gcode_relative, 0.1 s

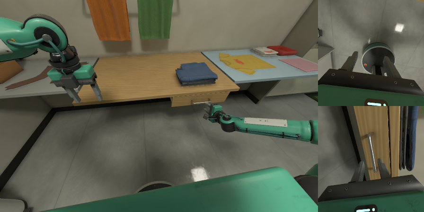R 593 -419 712, 94 1 -35, 35 1 94, 36. L 474 208 981, -1 1 -100, 0 -100 -1, 70. Base. Head -9 46. Camera 133 -13 1252, 69 -10 -72, -15 -99 0

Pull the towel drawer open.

T1 G91 G1 X10.6 Y-0.2 Z-3.8
T2 G91 G1 X-0.1 Y0.5 Z-0.5
